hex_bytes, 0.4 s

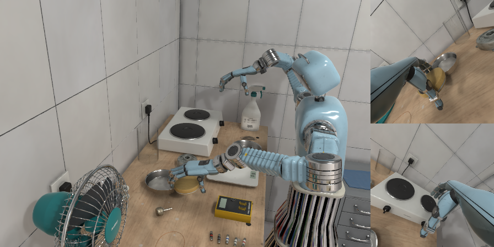R 264 493 1529, 0 100 0, -91 0 42, 108, tips 16 23 126, 25 155 127, 7 155 127, -11 156 122, -28 156 103. L 32 704 994, -8 100 1, 96 8 -26, 102, tips 16 -31 128, 25 -149 126, 6 -150 127, -12 -145 122, -28 -143 106. Camera 777, 1 41 91, 100 -3 0

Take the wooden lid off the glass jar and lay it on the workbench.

7F77FF8008008008020008008008008008008008008008008008008008008008007608FBA357C28188CE316800800800800800800800800800800800800800800800
